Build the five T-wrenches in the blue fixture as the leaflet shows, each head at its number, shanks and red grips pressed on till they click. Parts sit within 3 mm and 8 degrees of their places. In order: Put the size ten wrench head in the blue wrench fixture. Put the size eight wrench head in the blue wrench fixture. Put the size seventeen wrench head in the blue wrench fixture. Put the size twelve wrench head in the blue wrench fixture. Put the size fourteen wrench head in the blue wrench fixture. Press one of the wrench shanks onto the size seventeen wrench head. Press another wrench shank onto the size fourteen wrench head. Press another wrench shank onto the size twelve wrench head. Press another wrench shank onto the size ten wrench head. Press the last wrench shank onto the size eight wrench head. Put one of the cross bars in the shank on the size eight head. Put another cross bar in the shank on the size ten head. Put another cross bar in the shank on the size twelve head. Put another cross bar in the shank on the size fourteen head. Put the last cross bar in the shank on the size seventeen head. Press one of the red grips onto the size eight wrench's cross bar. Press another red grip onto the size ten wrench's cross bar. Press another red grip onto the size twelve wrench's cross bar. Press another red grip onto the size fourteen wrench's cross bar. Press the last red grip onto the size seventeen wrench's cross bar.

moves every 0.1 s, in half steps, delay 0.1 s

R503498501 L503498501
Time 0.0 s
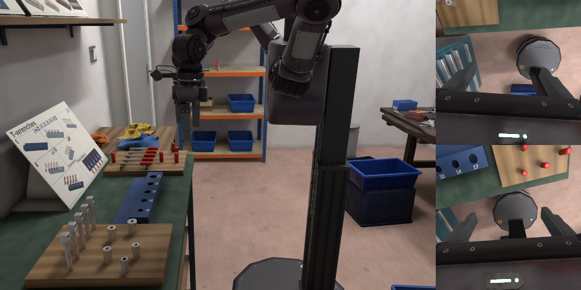C520 R471588561500600500513500599110e526481608 L485573471500600500514500599110e556489448

R503496501 L503494503
R503486503e497490497 L503486503e496486500
R503474503e497476497 L503474501e496472500
R503462503e497466497 L503462501e496462500
R503454503e499462498 L503452503e496458502
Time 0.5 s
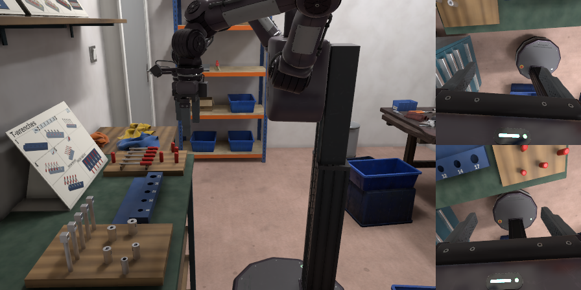C520 R471582561500600500513500599110e526476608 L485568471500600500514500599110e557484448

R503448501e502458499 L503446503e497456503
R503452501e499460498 L503452501e496458502
R501458502e497462497 L503460501e494460501
R501460502e497464497 L503462501e494460501
R503460503e497462497 L503458501e495460503
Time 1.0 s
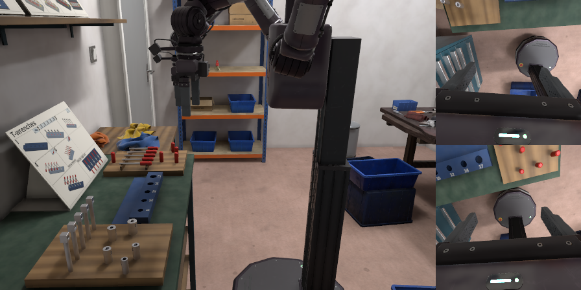C520 R470570561500600500513500599110e527465608 L485555471500600500514500599110e557472449

R503458503e498462496 L503456503e496458500
R503458503e497462497 L503458503e496458500
R503460503e497462497 L503460503e494458501
R503458501e497462497 L503458503e494458501
R503458501e497462497 L503456503e494458501
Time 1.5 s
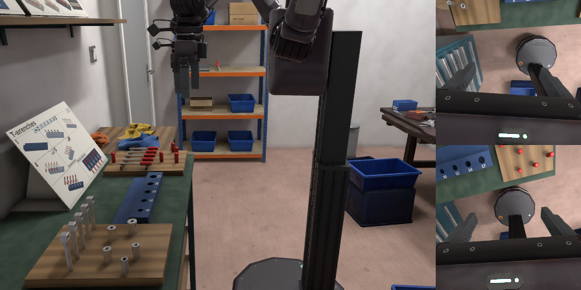C520 R470558561500600500513500599110e527453608 L485544472500600500514500599110e557461449

R503460501e497462497 L503460501e494460501
R503460503e497462497 L503460501e494460501
R503460503e497462497 L503460503e494460501
R503468503e492466497 L503466503e492462497
R503480503e491476495 L503480503e492472497
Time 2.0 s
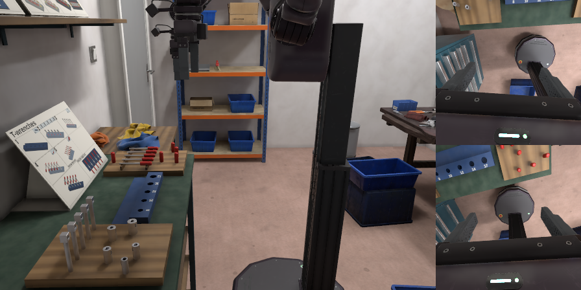C520 R471548561500600500513500599110e526442608 L485533471500600500514500599110e557450448

L503492501e493488499
hold
hold
hold
hold
B500501500
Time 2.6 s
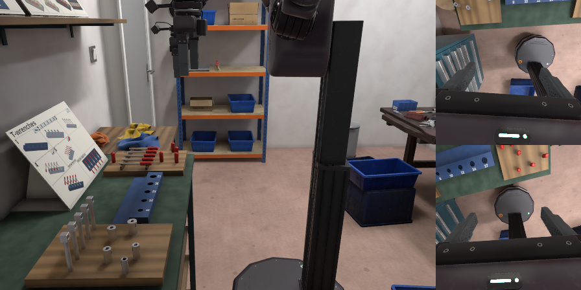C520 R470547561500600500513500599110e526441608 L485532471500600500514500599110e556448448

B502507499
B505517498
B508528497
B510536497
B512543496
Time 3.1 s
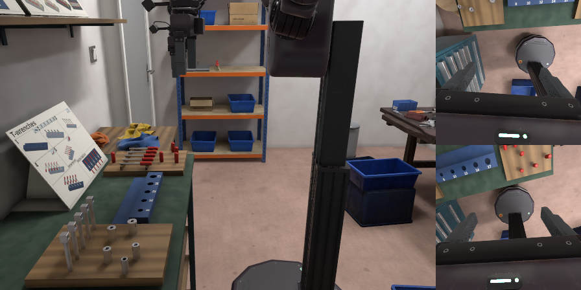C520 R467547555500600500514500599110e522441598 L481532465500600500514500599110e551448438

B514547495
L504498500 B514547495
B512543496
B511538496
B509531497
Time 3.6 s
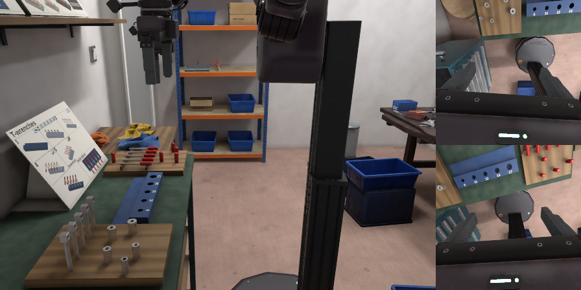C520 R456547530500600501516499599110e512441576 L468533441501600501516499599110e538448415

B506521498
B502509499
hold
hold
hold
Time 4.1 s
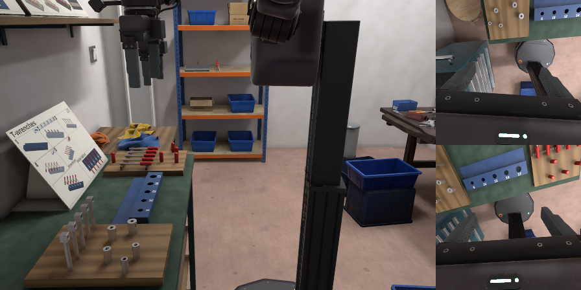C520 R453547525500600500516500599110e510440571 L465532435500600500516500599110e536448410

hold
hold
hold
hold
hold
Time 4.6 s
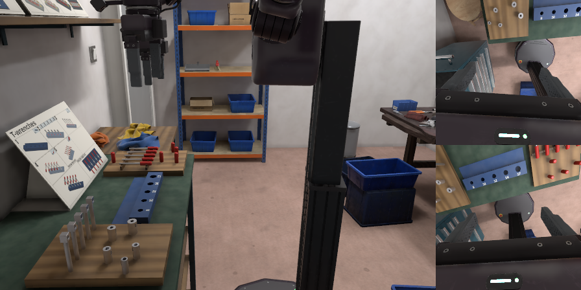C520 R453547524500600500516499599110e510441570 L465533435501600501516499599110e536448410

hold
R504498505
hold
R503502497500502500500
R506504493497506499500
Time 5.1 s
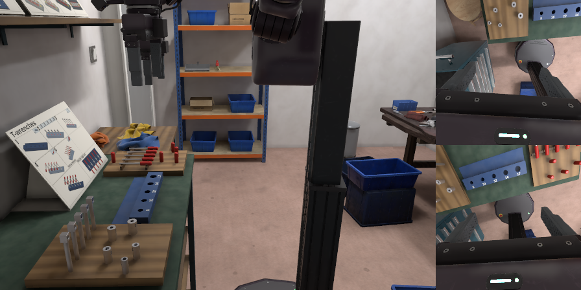C520 R453547525500600500517500599110e510441570 L465532435500600500517500599110e536448410

R507504490496510500500
R509506487493514499500 L503498503
R510508484493518499500
R511510482492522497500
R512510474489526496500
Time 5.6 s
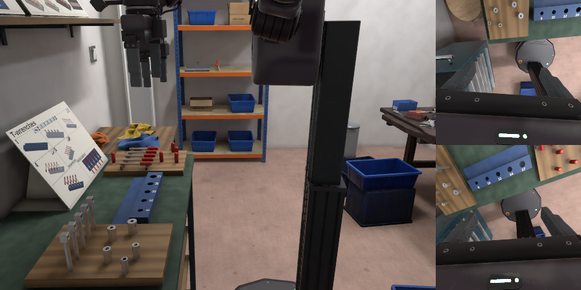C520 R455549521501600495529504595110e507443573 L465532435500600500516500599110e536448410

R513510470488530497500
R514510469487534495500
R516510468486538493500
R515508465483542492500
R516506462482546489500
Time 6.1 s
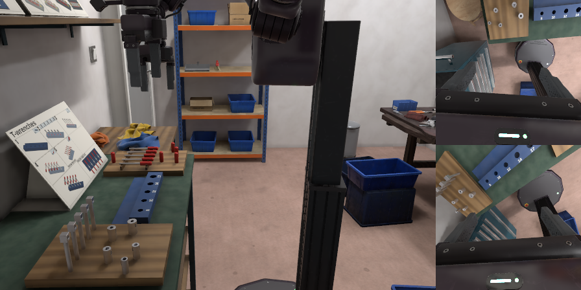C520 R458553511503598482559513580110e501449580 L465532435500600500516500599110e536448410

R514504463483548486500e469542534
R512500464482552484500e468546537
R510498465481558482500e473546537
R508496465480562481500e475548538
R504492470478564477500e478552539
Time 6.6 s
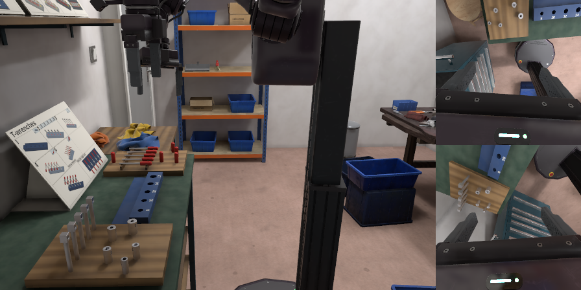C520 R460553501503593464592511537110e493461591 L465532435500600500516500599110e536448410

R499488474479566472500e481556540
R497486479480568470500e483560539
R491486484479572468500e485564540
R485484491477574464500e491566542
R479484498477574460500e495562537
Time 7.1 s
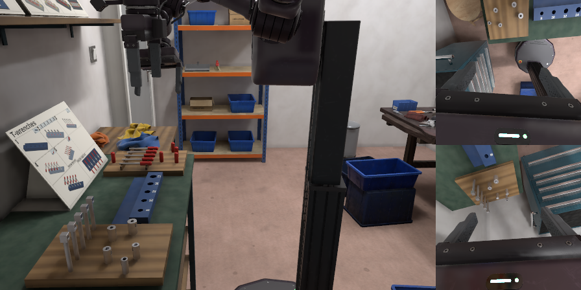C520 R458550494498583445595484472110e489478602 L465532435500600500516500599110e536448410

R475486507476576458500e500564538
R470488516476578458500e504570542
R468492526477580455500e508568536
R463496535476580452500e513568538
R460500543474580453500e518564538
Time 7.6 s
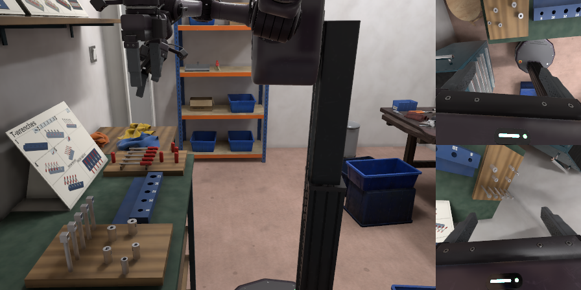C520 R449547498484574434537443427110e491496614 L465532435500600500516500599110e536448410

R460506551474580453500e523560536
R461510560474578453500e526560532
R464514570474578453500e529558531
R464520576475580454500e534556531
R470526582475578456500e538552529
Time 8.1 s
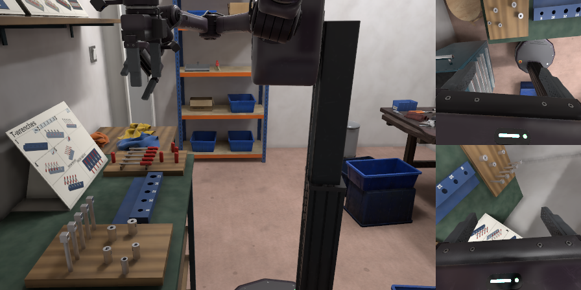C520 R438550514466569436453428449110e500512624 L465532435500600500517500599110e536449410

R474528587474576457500e539544526
R477530590473576460500e540542525
R482534594476574463500e542540525
R487534596478572466500e540532521
R493536596480570470500e542530520
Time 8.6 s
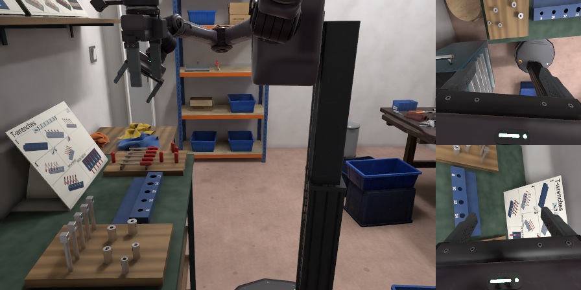C520 R430559539451571450414452516110e512523632 L465532435500600500516500599110e536448410

R500536595479568474500e541524517
R503534593480566476500e541520518
R507532592482562480500e541518517
R511530587485558483500e534514513
R513526582486554484500e531512510
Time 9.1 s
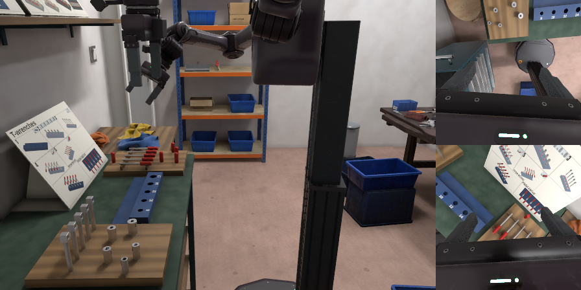C520 R430569565443577471435480573110e524529637 L465532435500600500516500599110e536448410

R515522577487550486500e528508509
R517522571489546490500e528506509
R517518565492542493500e526506508
R518516558493538494500e520502504
R517512552493534494500e518502505
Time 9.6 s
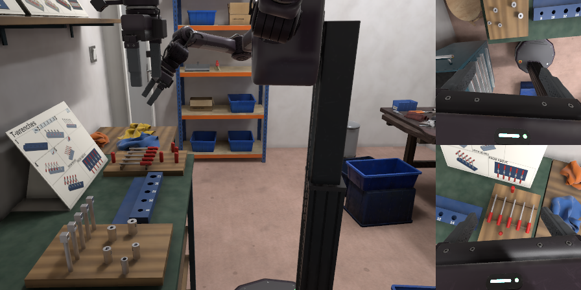C520 R433575585442581488473494596110e532530640 L465532435500600500516500599110e536448410

R514510544494528496500e514504502
R512508536497524497500
R512506530497520499500
R510504522497514499500
R508500514499508498500
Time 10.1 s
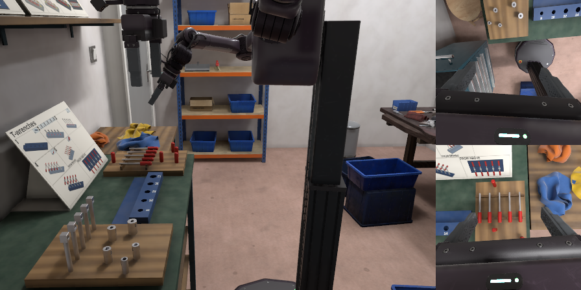C520 R437578595443582498497500600110e536530641 L465532435500600500516500599110e536448410

R505500506
hold
hold
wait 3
R504496500
hold
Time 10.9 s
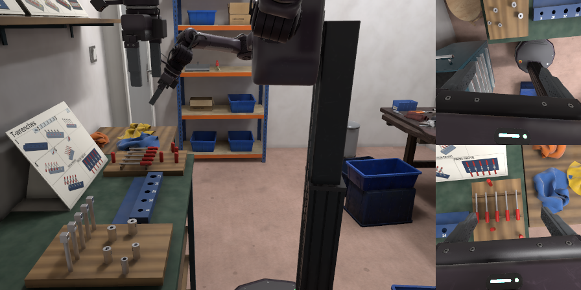C520 R437578597443582500499500600110e536530642 L465532435500600500516500599110e536448410

hold
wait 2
L503500497
L500502491503500501500
L500502485504502505500
L501506478505502506500
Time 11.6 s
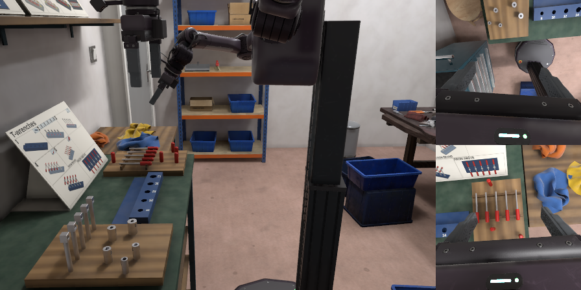C520 R437578597443582500499500600110e536530642 L464533434500600502517499599110e537450409

R504498498 L501510473505502506500e511522480
L499514470507504506500e509528476
L498518466508506507500e512534474
L499524465508506507500e514540474
L500532467508508507500e513544472
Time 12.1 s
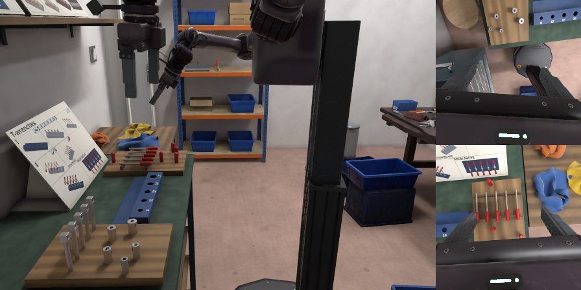C520 R437578596443582500499500600110e536530642 L463537426493599508521493598110e542458402

L501538469508512507500e511550471
L501544473508514507500e508556470
L500552480508516507500e502560471
L499560487508520507500e496564473
L497564495505524506500e493564475
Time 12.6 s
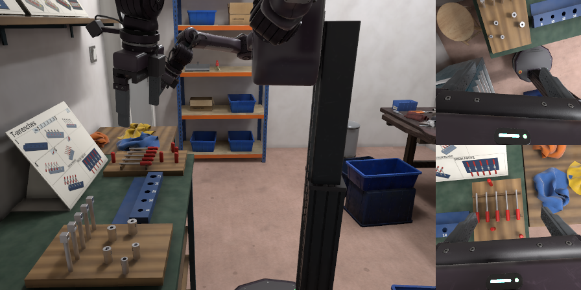C520 R437578596443582500499500600110e536530641 L463550419488598518534487593110e545474394

L495566504504526505500e483566477
L495568513503530505500e474568481
L494568520501534506500e472560487
L494566525500536504500e466558489
L493564528497538503500e457554493
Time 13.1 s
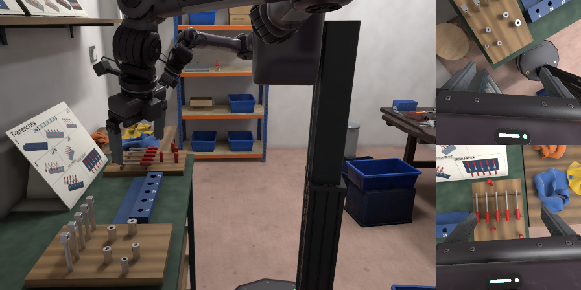C520 R437578596443582500499500600110e536530641 L461569421490596525560486579110e539491389

L491558528494540505500e452542500
L492554526491542504500e453536498
L491546524490542502500e448530502
L491540519488540503500e448520506
L491536515488540503500e453514508
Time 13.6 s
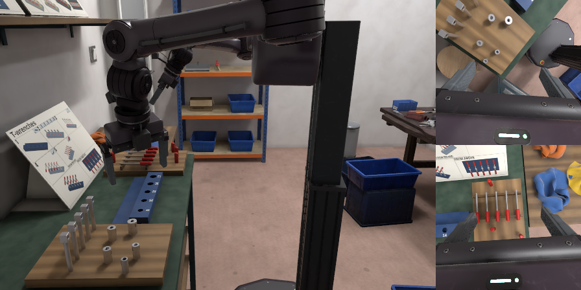C520 R437578596443582500499500600110e536530642 L457585428497598521587492549110e527500390

L491528509486538504500
L493522503486534502500
L491518500486532502500e462504509
L491514495486528502500e467502509
Re496500500 L492510493487524501500e469494510
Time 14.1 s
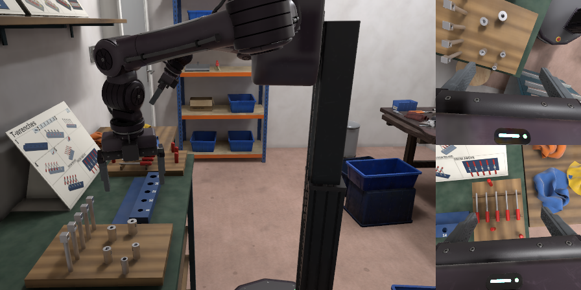C520 R437578596443582500499500600110e537529642 L454592429500600509598499517110e517501392

L495506494489520501500e475494507
L491498491489520501500e477490506
L497498493492512502500e483492506
Re497510495 L501502497496506500500e488494503
hold
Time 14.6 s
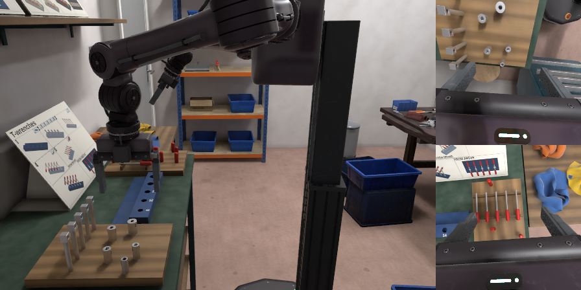C520 R437578596443582500499500600110e537530641 L452593427500600500600500502110e513500393

hold
hold
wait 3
L504496500
hold
hold
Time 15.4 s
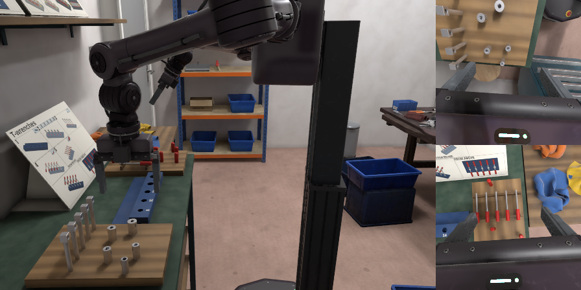C520 R437578596443582500499500600110e537530641 L452593427500600500600500501110e513500393

hold
L503528501500500500460
L503562501500500500460
L503588501500500500460
L501598502
L502596499499502503500
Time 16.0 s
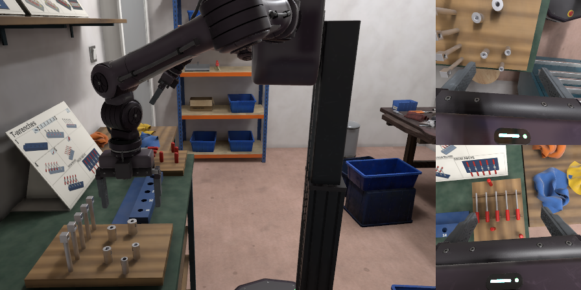C520 R437578596443582500499500600110e537530641 L452609427501600500600499501108e506502396

L503582501499502503460
L504556500501500502460
L503532501501500502461
L503514501
hold
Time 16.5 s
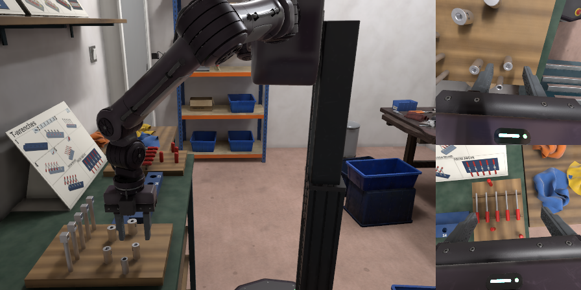C520 R437578596443582500499500600110e537530641 L452626427500600500600500500035e501506399

hold
L501512497500498500500
L499524494
L500524496
L502516499
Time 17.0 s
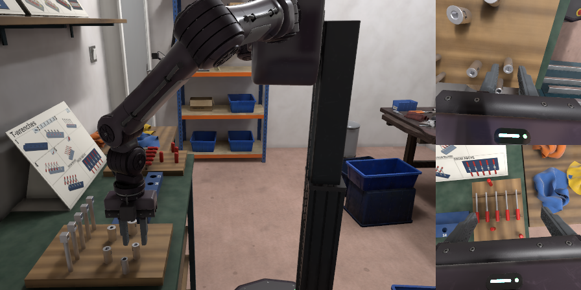C520 R437578596443582500499500600110e537530641 L452629426500600500600500501032e499508400

hold
L504500500
L503498501501500502468
hold
hold
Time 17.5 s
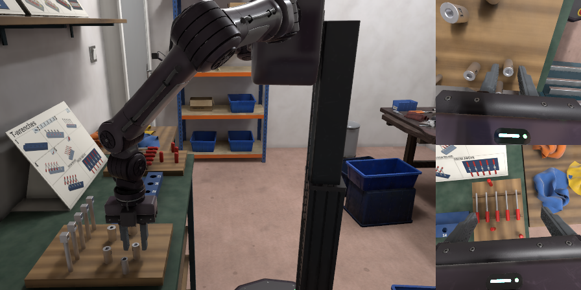C520 R437578596443582500499500600110e537530641 L452631426500600500600500501032e499508400

hold
hold
hold
hold
hold
L503472501
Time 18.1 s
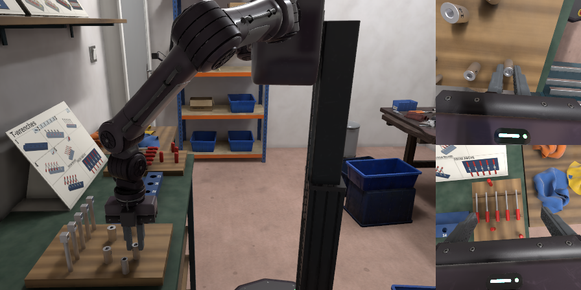C520 R437578596443582500499500600110e537530641 L452631426500600500600500501016e499508400

L500446504
L499432527
L497434552500498500500
L494458578
L490486597499500498500
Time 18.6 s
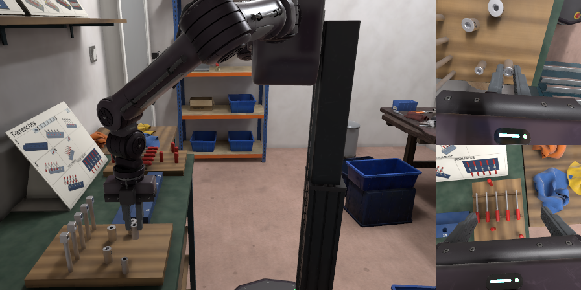C520 R437578596443582500499500600110e537530641 L451617433499600500600501502016e500505399

L489500604e430508548
L489500604e430506554
L489498602e437510555
L491498601e440512561
L491498601e440512570
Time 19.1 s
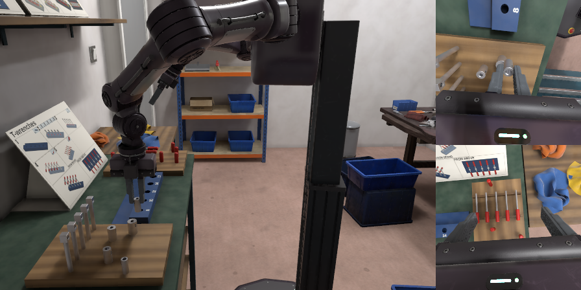C520 R437578597443582500499500600110e537530641 L447617462500600500600500502016e482507413

L489498602e445512572
L489498602e448514579
L490502599500502500500
L493522580
L495542557
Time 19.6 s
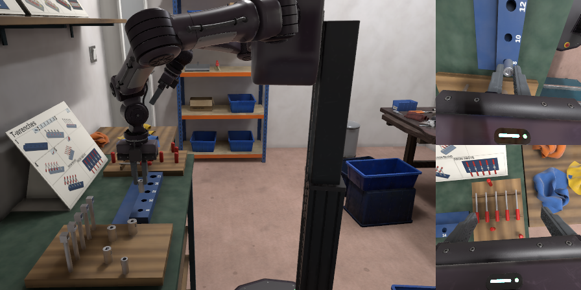C520 R437578597443582500499500600110e537530641 L444618490500600500600500501016e470512433

L499546527
L500538504
L501524497
L503512497
L502504499501500502500
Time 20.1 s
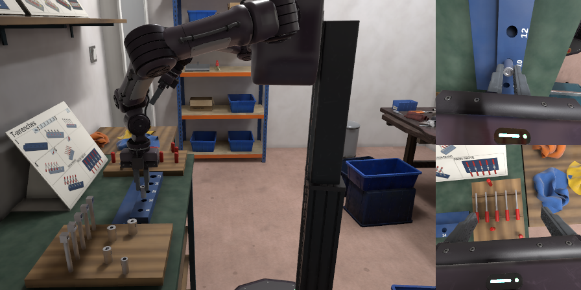C520 R437578597443582500499500600110e537530641 L443628495500600500600500501016e468517439

hold
hold
hold
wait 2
L502498495
hold
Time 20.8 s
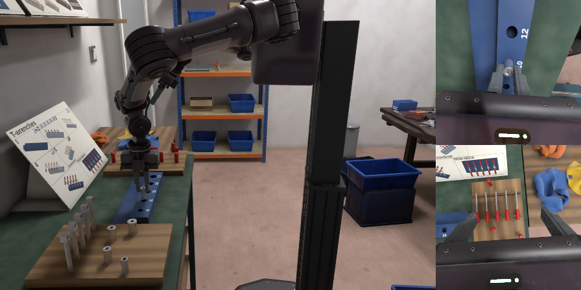C520 R437578597443582500499500600110e537530641 L443628495500600500600500501016e469517438

L501498497
hold
hold
L503504497499500498500
L505508496497500499500
L505510497
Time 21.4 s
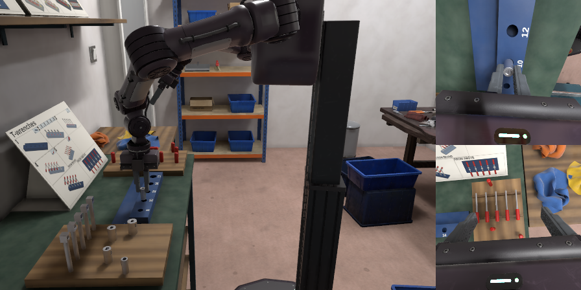C520 R437578597443582500499500600110e537530641 L443629495500600499600500501016e468518439

L504510498
L502508499
hold
hold
hold
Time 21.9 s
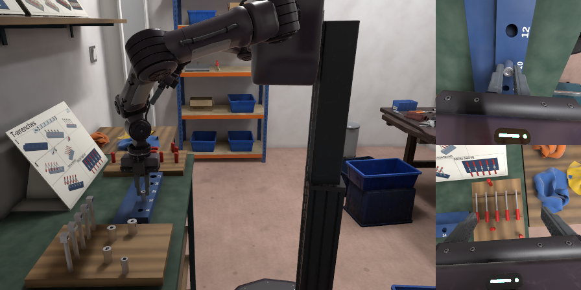C520 R437578597443582500499500600110e537530641 L443631495500600499600500501016e469519440

L502508499
L501520497
L502520499
L502512499500500500516
L502504499
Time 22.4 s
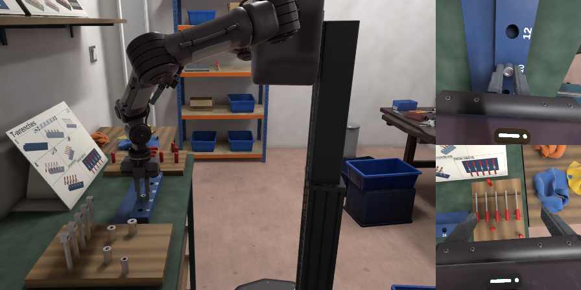C520 R437578597443582500499500600110e537530641 L443635494500600499600500501016e469521441

hold
hold
hold
hold
hold
hold
